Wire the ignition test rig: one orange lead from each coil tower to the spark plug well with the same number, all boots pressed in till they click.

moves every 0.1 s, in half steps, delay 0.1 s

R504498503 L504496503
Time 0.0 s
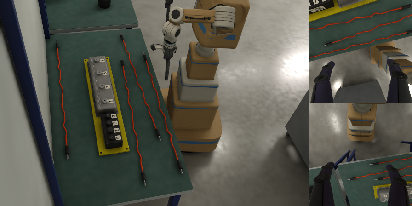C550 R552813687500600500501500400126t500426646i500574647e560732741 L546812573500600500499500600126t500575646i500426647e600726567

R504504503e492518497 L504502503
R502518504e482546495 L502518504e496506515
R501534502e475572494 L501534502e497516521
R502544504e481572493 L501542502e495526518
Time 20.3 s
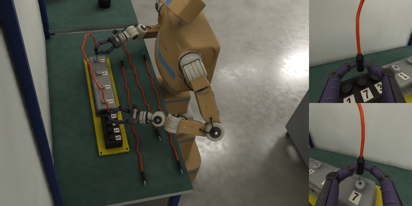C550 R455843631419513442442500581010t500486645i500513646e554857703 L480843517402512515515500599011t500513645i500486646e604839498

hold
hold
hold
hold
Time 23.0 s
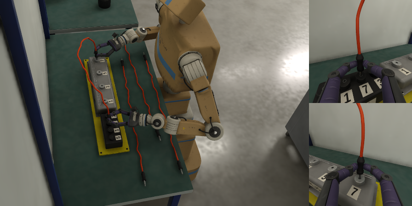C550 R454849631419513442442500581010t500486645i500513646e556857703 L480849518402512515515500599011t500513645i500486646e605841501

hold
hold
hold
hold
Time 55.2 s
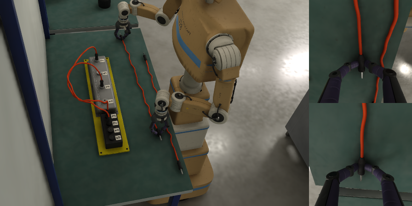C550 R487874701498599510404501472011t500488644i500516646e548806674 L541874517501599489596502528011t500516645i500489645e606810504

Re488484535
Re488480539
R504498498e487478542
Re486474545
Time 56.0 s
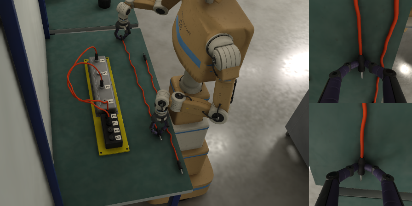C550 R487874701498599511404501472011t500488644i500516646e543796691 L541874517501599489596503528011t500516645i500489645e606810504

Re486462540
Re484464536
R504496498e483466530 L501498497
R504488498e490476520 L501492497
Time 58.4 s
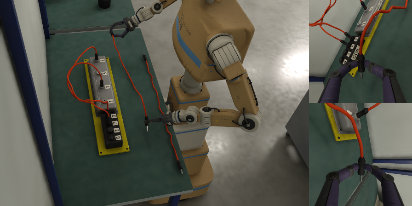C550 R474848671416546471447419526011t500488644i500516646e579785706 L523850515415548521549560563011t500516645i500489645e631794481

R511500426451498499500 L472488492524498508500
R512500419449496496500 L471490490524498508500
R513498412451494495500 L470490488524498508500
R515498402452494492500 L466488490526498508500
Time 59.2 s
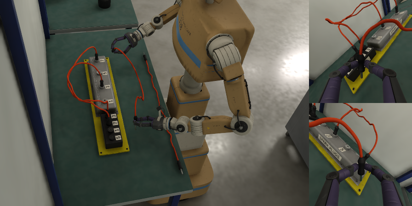C550 R479846629424521439436460566011t500488644i500515646e578800689 L509845511410529531541538583011t500516645i500489645e621798480

R511490375467484487500 L460488490524498504500
R508488374472484489500 L458490491524498504500t500467480i500542471
R505488373477484489500 L458490491523496502500
R499488374482486491500 L458492491521496503500
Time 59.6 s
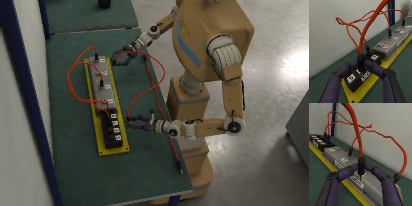C550 R481845605431514428427478565011t500488644i500516646e572807677 L500843509409522534539525589011t500515645i500488645e614801481

R492488373485488492500 L457492494521496503500
R486490378489494492500 L459494493521496501500
R480490381492498493500 L460496495518496500500
R476492390494504492500e461508414 L462498494516494501500
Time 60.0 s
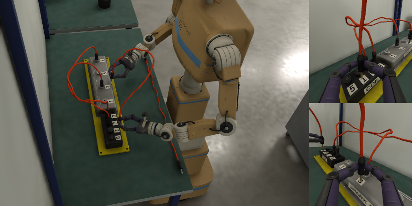C550 R478843578437510423422490562011t500488644i500516646e563811659 L491842507407515534536511593011t500515645i500488645e605804484

R474496408495506489500e466502421 L468500498513496500500
R479498428497508488500e477496429 L477500498511498499500
R486498447497508490500e485494441 L484498499508498498500
R492498464499506494500 L489496501504498498500
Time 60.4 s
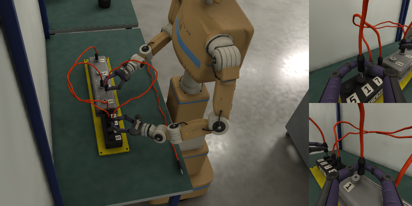C550 R473842558435511425425498566011t500488644i500516646e558811644 L484843506406512533534502594011t500515645i500488645e600805486

R496498482498504496500t500527485i500454466 L495498503502498499500
R499498494
hold
R502498504502500499500
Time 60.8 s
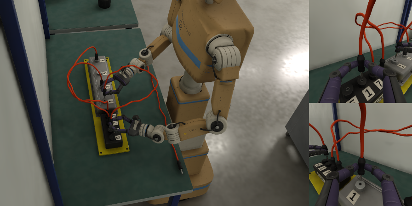C550 R472843554433512427426500567011t500488644i500515646e557810641 L483843506406512532533500595011t500515645i500488645e599806487

hold
hold
hold
hold
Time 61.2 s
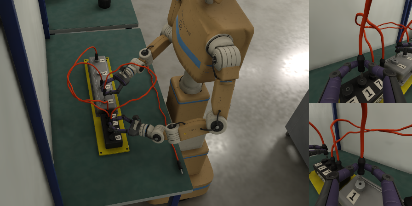C550 R472843554433512427426500567011t500488644i500515646e557810641 L483843506406512532533500595011t500515645i500488645e599806487

R500498504 L502496504
R501498506
hold
L502496504
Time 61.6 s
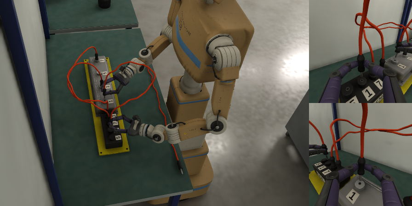C550 R472843555433513427426500567011t500488644i500515646e557810641 L483843506406512532533500595011t500515645i500488645e599806487

hold
hold
hold
hold
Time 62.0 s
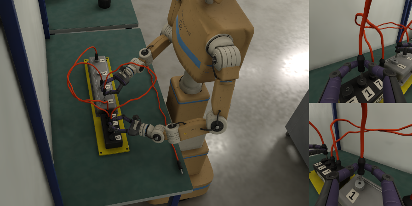C550 R472843555433512427426500567011t500488644i500515646e557810641 L483843506406512532533500595011t500515645i500488646e599806487

hold
hold
hold
hold
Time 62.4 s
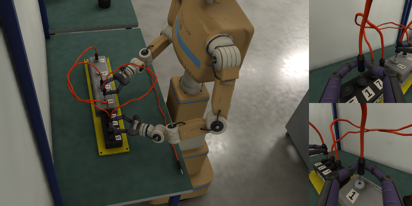C550 R472843555433512427426500567011t500488644i500515646e557810641 L483843506406512532533500595011t500515645i500488646e599806487

hold
hold
hold
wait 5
R501502502 L502502504
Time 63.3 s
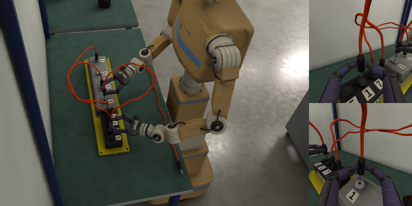C550 R472843555433512427426500567011t500488644i500515646e557810641 L483843506406512532533500595011t500515645i500488646e599806487

R500506500 L499506503
R502508499 L499508503
R502508499 L499510503
R503510501 L501510502
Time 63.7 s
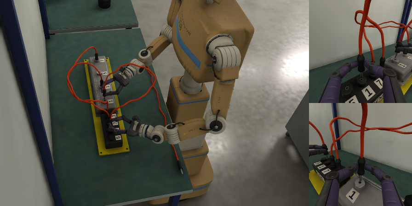C550 R472845554433512427426500567011t500488644i500515646e556810640 L482845506406512532533500595011t500515645i500488646e597806487

R502510504 L502508504
R502512504 L502512504
R501514502 L501514502
R501516502 L501518502
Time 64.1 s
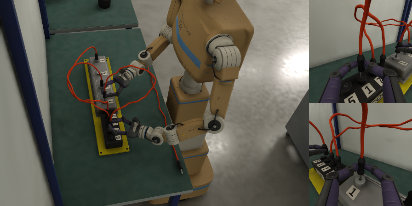C550 R472848554433512427426500567011t500488644i500515646e555810639 L482848506406512532533500595011t500515645i500488646e596806488

R501520502 L502520504
R501524502t500527485i500454465 L502524504
R501528502 L500526504
R501528502 L499526503
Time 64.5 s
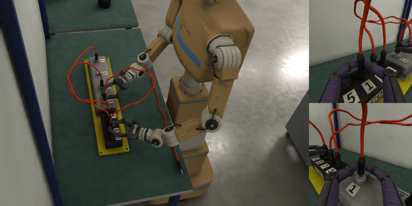C550 R472852554433510427426500567011t500488644i500515646e552809637 L482851506406510532533501595010t500515645i500488646e592807490

R502532504 L504530503500500496500
R499530503t500530482i500456470 L501532502t500469481i500543468
R499524503 L501524502
L502520504
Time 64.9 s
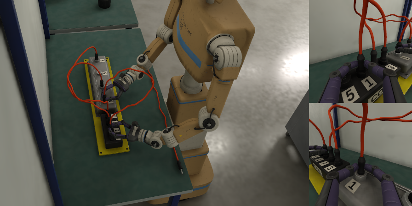C550 R472854554433510427426499567011t500488644i500515646e549808635 L482854506406510532533501595010t500515645i500488646e590807490

L502518504
R499512503 L501510502
R500502504 L501502502
R499496503 L502496504
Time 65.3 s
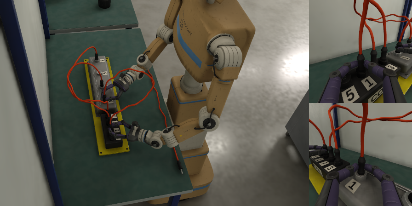C550 R472854554433512427426500567011t500488644i500515646e550808636 L482854506406511532533500595010t500515645i500488646e591807490

R499492503 L502492504
L501492502
hold
hold
Rt500516492i500475488 L502492504t500483492i500525487
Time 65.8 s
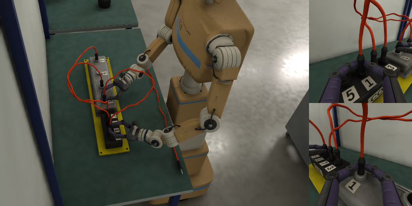C550 R472854554433513427426500567011t500488644i500515646e552809637 L482854506406512532533500595011t500515645i500488646e592807490

Rt500499500i500499500 Lt500501500i500501500
R502492504t500498500i500502500 Lt500502500i500498500
Rt500496500i500504500 Lt500504500i500497500
R501494502t500492500i500507500 Lt500504500i500497500
R501498502t500490501i500507500
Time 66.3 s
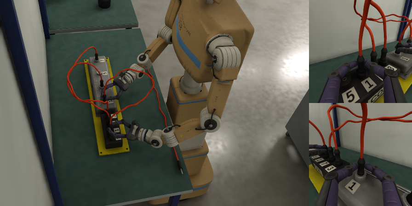C550 R471853554433512427426500567021t500482645i500520646e552809637 L482853507406512532533500595019t500519645i500484646e593807490

Rt500493501i500504500 Lt500499500
Rt500497501 Lt500499500i500496500
L503498501t500501501i500496500
hold
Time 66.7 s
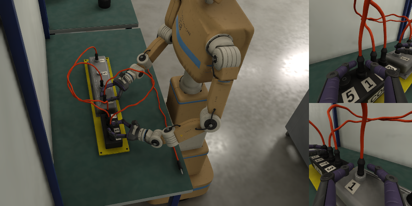C550 R471853554433513427426500567032t500476646i500524646e552809637 L482853507406512532533500595022t500519645i500482646e593807490

R504496505 L505496502i500498500
R509494509 L511494499t500501500
R516490519 L521488497
R525484528 L534482492
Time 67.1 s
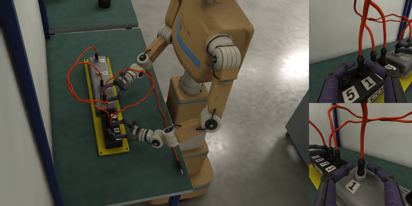C550 R473853556433513427426500567032t500476646i500524646e554810639 L484852506406512532533500595026t500522646i500479646e595807489

R531480536503500501500 L545480487496498500500t500503500i500498500
R536478543507502501500 L549480483489496496500
R532482543516502501500 L548486479479492493500t500502500i500498500e561486479
R525490539528504502500 L537492476465486488500
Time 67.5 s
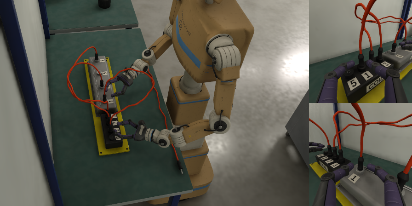C550 R479849563433516428427497568032t500476646i500524646e565812648 L493849502406516529530505595030t500524646i500477646e608804485

R519498535534504501500 L527500474458482482500
R519500535535504499500 L526504472456480479500
R523502538536502496500 L529508473459482475500
R525506539537500493500e522496523 L532510474461484470500
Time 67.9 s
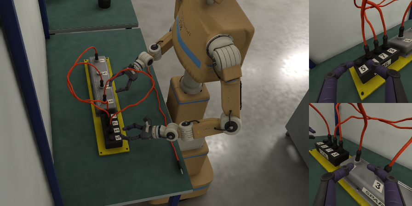C550 R484850571431536437428478566032t500476646i500524646e573811652 L500851495408538508521532592031t500524646i500477646e616803485

R529508542538498491500 L536514474463488465500
R531508545539496488500 L539516475468490460500
R533510546538492486500 L541516478471494458500
R537512549537490484500 L545514483474496455500
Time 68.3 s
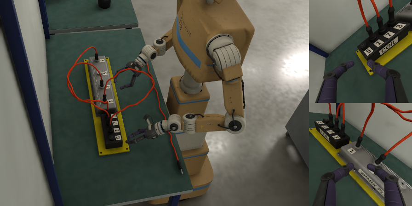C550 R489852579436555446425468557032t500476646i500524646e577810657 L507855489419558491524546585031t500524646i500477646e619802485

R538512555538488482500 L549514486475500452500
R538512560537486480500 L549512487477504453500
R539514568537484480500 L553510486477506453500
R541514576537484480500 L555508485477508453500
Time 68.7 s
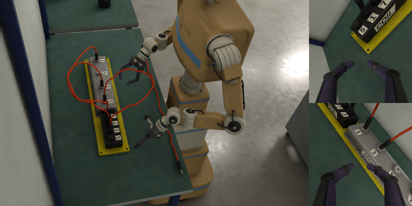C550 R498856591449576458415465540032t500476646i500524646e577810663 L518858485442579480542550576031t500524646i500477646e617801482

R540514583539484479500 L557506486479512452500
R538514593541482480500 L559502485480516454500
R540514601542482482500 L561502488483520455500
R540514605540482481500 L564506489487524455500
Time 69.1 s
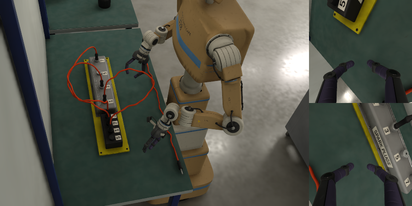C550 R507859610465591477407469520032t500476646i500524646e577808671 L531860481468590471565543563031t500524646i500477646e616803485

R540514607537480480500 L565506488492528455500
R542512606536478478500 L570508484500530458500
R539510603533476480500 L573508476508532461500
R537510604527476478500 L582510467516534464500
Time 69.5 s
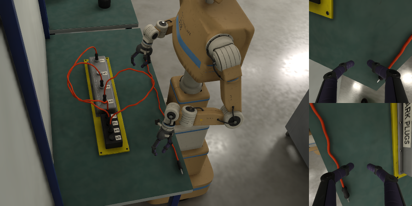C550 R516862632481598498402481498032t500476646i500524646e586806669 L545862478490596473586522546031t500524646i500477646e617808505

R534510599521478479500 L585510464518532473500
R527508584515482481500 L577508467518526482500
R520504566510488484500 L561506475514520489500
R515502544506492488500 L541504483509514496500
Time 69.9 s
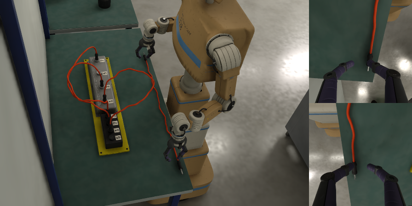C550 R524864653496600508402498480032t500476646i500524646e592806662 L564864471503599488597501525031t500524646i500477646e609810524

R507500523505496496500 L521502492504508498500
L510500497
R501498506502500499500
L500498500500500500500
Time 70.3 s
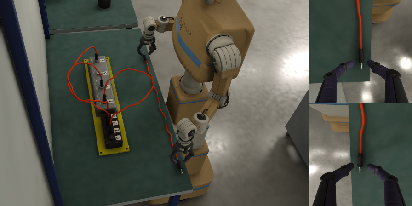C550 R525865656498599510402500478032t500476646i500524646e592806662 L566865470503599490598500522031t500524646i500477646e607810526

hold
hold
hold
hold
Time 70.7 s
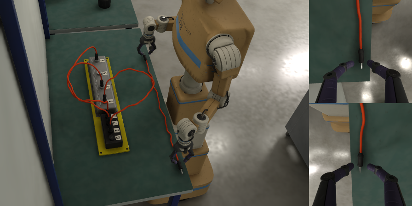C550 R525865656498599510402500479032t500476646i500524646e592806662 L566865470503599490598499522031t500524646i500477646e607810526

R501500497 L500500500
hold
L502498499
R500498500
hold
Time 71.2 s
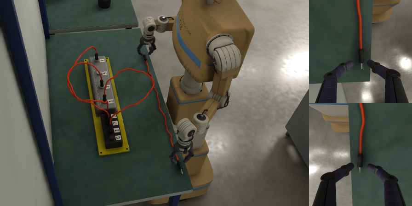C550 R524865656498599510402500479032t500476646i500524646e592806662 L566865469503599490598499522031t500524646i500477646e607810526

L500500500
R501506502 L501506502
R502514504 L504514503
R503524505 L506524504
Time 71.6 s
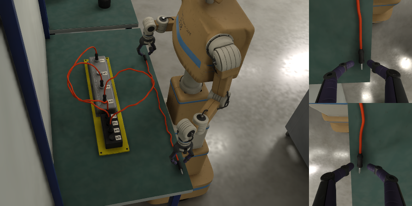C550 R524867656498599510402501479032t500476646i500524646e592806662 L566867470503599490598499522031t500524646i500477646e608810526

R503532505500498500500t500505500i500496500 L506532504500498500500t500496500i500505500
R502532504 L503530501
R501524502t500505500i500496500 L502524499t500496500
R500516500t500505500i500496500 L501516502t500496500i500505500
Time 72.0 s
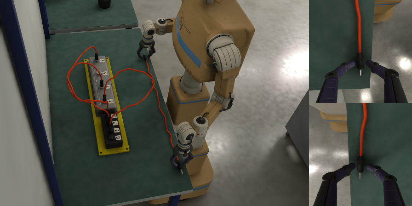C550 R524873657498599510403501478023t500481646i500520646e591806664 L567873470503599490597499523023t500520646i500481646e612810523

R500508500t500505500i500496500 L501508502t500496500i500505500
Rt500505500i500496500 Lt500496500
Rt500505500i500496500 Lt500496500i500504500
Rt500505500i500496500 Lt500501500i500505500
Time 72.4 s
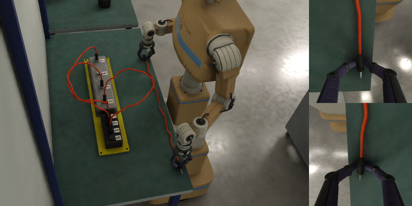C550 R525874657499599510403501478017t500484647i500517647e591806664 L567874470503599490597500523018t500516646i500482647e612810522

Rt500507497i500491497 Lt500501500
Rt500519491i500473487 Lt500488495i500518493
Rt500531482i500459474 Lt500474488i500534481
Rt500533479i500457469 Lt500467480i500545468
